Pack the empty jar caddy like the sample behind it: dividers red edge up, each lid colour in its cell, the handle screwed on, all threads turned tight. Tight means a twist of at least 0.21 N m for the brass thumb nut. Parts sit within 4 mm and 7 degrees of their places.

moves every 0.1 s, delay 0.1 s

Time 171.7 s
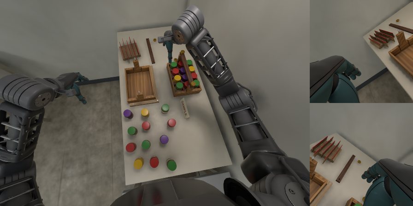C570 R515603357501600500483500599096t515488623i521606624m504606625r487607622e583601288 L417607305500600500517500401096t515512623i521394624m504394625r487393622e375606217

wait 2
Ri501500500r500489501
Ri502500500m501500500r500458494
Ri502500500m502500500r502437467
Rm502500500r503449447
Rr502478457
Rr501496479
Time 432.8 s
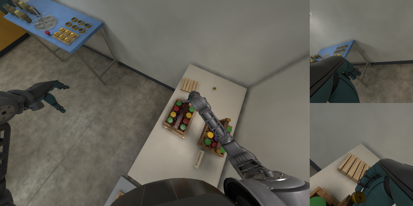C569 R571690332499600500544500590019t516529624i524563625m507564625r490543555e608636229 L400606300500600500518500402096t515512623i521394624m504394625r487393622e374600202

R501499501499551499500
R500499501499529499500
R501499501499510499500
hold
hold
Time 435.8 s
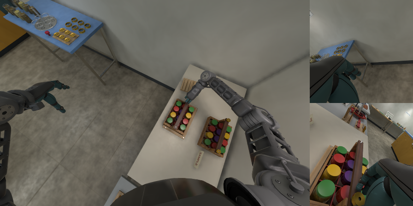C569 R572691332498600500436499423030t516524624i524569625m507569625r490540566e614611274 L400606300500600500518500402096t515512623i521394624m504394625r487393622e374600201

R502500501501447498500
R501500500500447498500
R501500500501447498500
R501500500501458499500
R501501500500479499500
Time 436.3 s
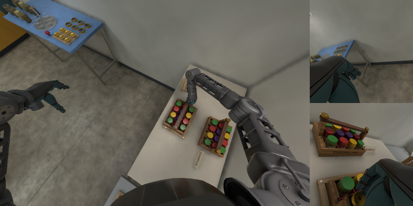C569 R573690332499600500531500405030t516524624i524569625m507569625r490540566e602608286 L400606300500600500518500402096t515512623i521394624m504394625r487393622e374600201

hold
R500500500
hold
Rt499504500i500496500m500496500
R499500500
Rt500504500
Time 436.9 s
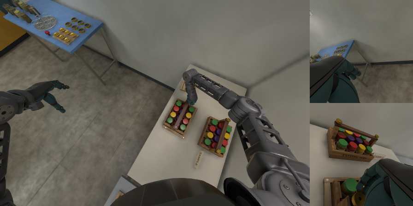C569 R573690332500600500536500407028t515525624i524568625m507568625r490540566e601607286 L400606300500600500518500402096t515512623i521394624m504394625r487393622e374600201

Rt500499500i500496500m500496500
hold
Rt500501500i499501500m500501500
Rt500509498i499498499m500498499r500500499
Rt501517496i499495498m499495498r500500497
Rt502520494i499491497m499491496
Rt501518495r500500497
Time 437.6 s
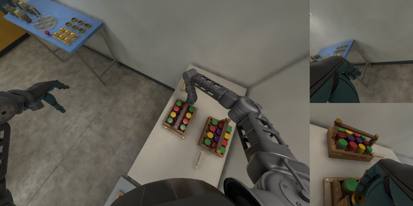C569 R572690332500600500536500407020t515529624i524564625m506564625r490540564e601608286 L400606300500600500518500402096t515512623i521394624m504394625r487393622e374600201

Rt501518495i498490498m500492497r500500497
hold
R500500500500503500500r500501497
R500500500500507500500r500501497
R500500500500515501500
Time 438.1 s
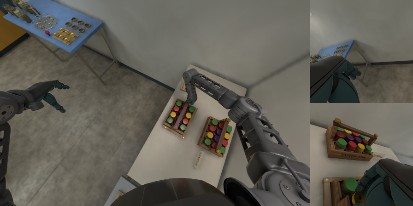C569 R573690332500600500531500405019t515529624i524564625m506563624r490541559e601608286 L400606300500600500518500402096t515512623i521394624m504394625r487393622e374600201

R500500500500525501500i499491497r500501498
R500500500500536500500
R499500500500547500500e514503490
R499500500499553500500r500501499
R500501500499556501500
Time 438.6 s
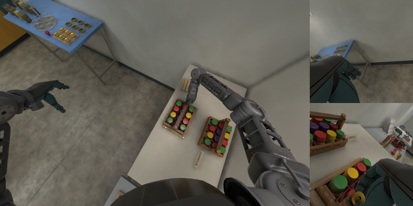C569 R572690332501600500462500408019t514529624i524563625m506563624r490542557e607610281 L400606300500600500518500402096t515512623i521394624m504394625r487393622e374600201

R499501500500556501500
R500500500500556500500e537500466
R500500500500556500500
R500501500500556501500
R500500500500553501500t504518494
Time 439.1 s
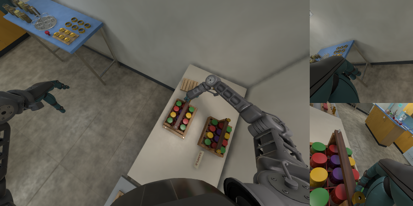C569 R572691332501600500403501476019t514529624i524563625m506563624r490543556e621610267 L400606300500600500518500402096t515512623i521394624m504394625r487393622e374600201

R500500500500548501500e527485472
R500501500500545500500
R500501500500540500500
R499501500500535501500i497490497e509494486
R499500500500532501500e503508481
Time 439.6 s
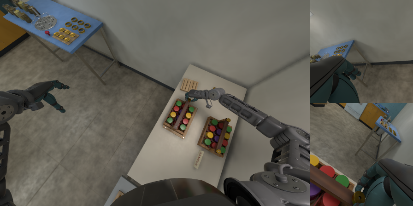C569 R572691332501600500417501555019t515529624i525564625m506563624r490543556e635603254 L400606300500600500518500402096t515512623i521394624m504394625r487393622e374600201

R499500500500533501500e495524473
R499501500500535500500e486535467
R500501500499537500500
R500501500499540500500
R500501500500548500500
